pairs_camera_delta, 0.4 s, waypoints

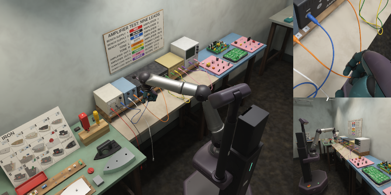R -1 37 1751, -24 88 41, 62 -18 76, 18, tips 17 24 107, 17 70 108, 6 44 74, -10 40 66, -21 39 60. Base. Camera 2113, -6 -76 -65

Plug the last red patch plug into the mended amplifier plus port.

position x=+86 y=+64 z=-39 rotation rx=+1.0 ry=-2.7 rz=-25.1 grip=+1 thumb thumb_x=+0 thumb_y=+0 thumb_z=+0 index index_x=+0 index_y=+0 index_z=+0 middle middle_x=+0 middle_y=+0 middle_z=+0 ring ring_x=+0 ring_y=+0 ring_z=+0 little little_x=+0 little_y=+0 little_z=+0
